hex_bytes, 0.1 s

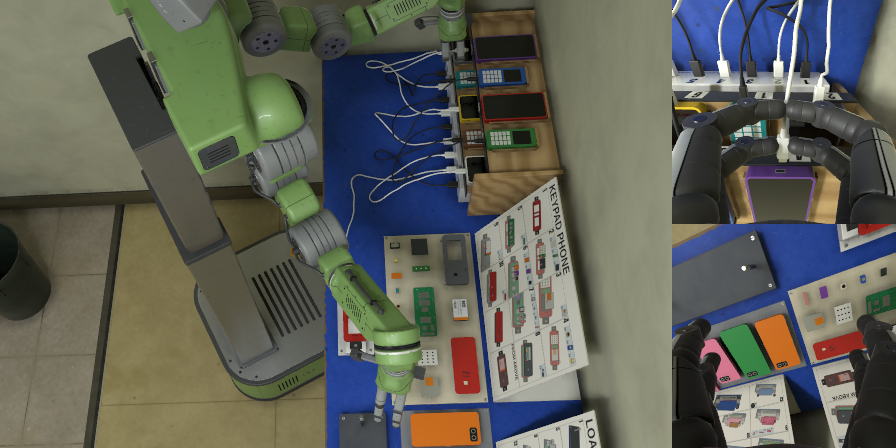R 26 1521 429, 0 100 0, 29 0 96, 126, tips 18 -74 147, 18 74 147, -18 74 147, -18 -74 147. L 199 1567 1305, 7 100 0, 0 0 100, 0, tips 18 7 130, 18 -6 130, -18 -12 130, -18 11 130. Base. Camera 2527, -6 88 46, 100 6 0

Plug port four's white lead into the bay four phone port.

8008008008008008000008008008008008008008008008008008008007E27FB7F48028117F1FFF800800800800800800800800800800800800800800800
